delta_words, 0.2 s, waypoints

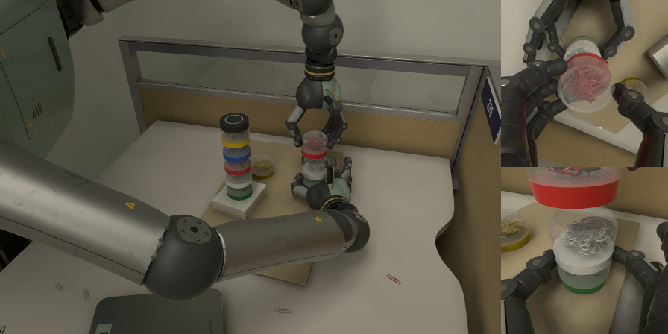R 125 570 743, -11 19 98, 99 -7 12, 51, tips 0 -36 144, 23 78 145, 0 32 146, -23 77 145. L 121 473 751, -1 100 0, -98 -1 -18, 53, tips 0 37 145, 23 -26 146, 0 -33 146, -23 -23 147. Base. Camera 609, -3 59 81, 100 5 0

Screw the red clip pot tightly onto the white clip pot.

R right 0 tipaway 0 close 15t500530491i500500500m500455481r500500500 L right 1 near 1 ccw 1 close 15t500488498i500508498m500505499r500506498 B500500500
